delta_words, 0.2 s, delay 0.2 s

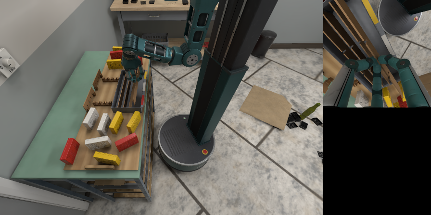R -148 543 630, 6 100 0, 50 -3 -87, 0, tips 0 -7 151, 10 6 151, -6 3 151. Base. Camera 1505, -1 78 62, 100 1 0

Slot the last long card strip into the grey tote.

R down 11 away 1 tipnear 1 cw 1 tipleft 1 close 1t500507496i488493493m510494494 B500500500
